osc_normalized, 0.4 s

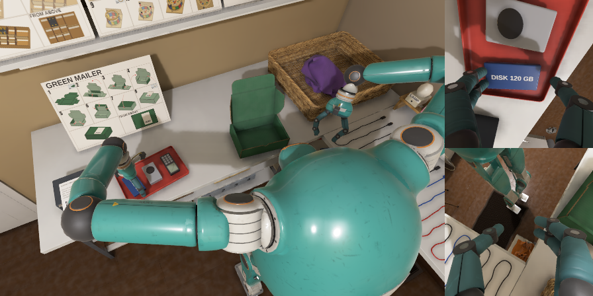R 286 -262 147, -32 37 -87, 81 58 -5, 51, tips 0 -35 146, 12 34 146, -12 33 146. L 414 483 34, -2 0 -100, -94 -35 2, 105, tips 0 62 145, 12 -60 147, -12 -60 147. Base. Camera -119 346 936, 52 -22 -83, -37 -93 2

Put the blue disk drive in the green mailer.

[0.000, 0.000, 0.000, 0.000, 0.000, 0.000, 0.19, 0.000, 0.000, 0.000, 0.000, 0.000, 0.000, 0.000, 0.000, 0.000, 0.000, 0.001, -0.081, 0.000, 0.000, 0.000, -0.69, 0.000, 0.000, 0.000, 0.000, 0.000, 0.000, 0.000, -0.007, -0.002, 0.000, 0.000, 0.000]
